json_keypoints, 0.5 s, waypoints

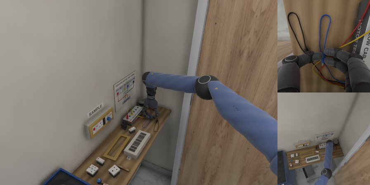R 1049 -178 873, 0 0 -100, 74 67 0, 3, tips 0 -14 158, 15 10 160, -15 12 160. Base. Camera 55 254 1663, 84 -28 -47, -32 -95 1
{"arm": {"points": [1049.4, -178.2, 992.6, 1040.8, -185.6, 872.6, 1057.6, -170.4, 872.6], "thumb": [0.0, -14.2, 158.4], "index": [15.2, 9.5, 159.9], "middle": [-15.2, 12.4, 160.0]}, "base": [0.0, 0.0, 0.000]}

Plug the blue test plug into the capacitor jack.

{"arm": {"points": [1049.3, -177.6, 1003.0, 1041.5, -184.1, 883.0, 1056.4, -170.7, 883.0], "thumb": [0.0, -7.2, 154.4], "index": [15.2, 4.5, 156.9], "middle": [-15.2, 6.4, 157.1]}, "base": [-0.1, -0.1, 0.000]}
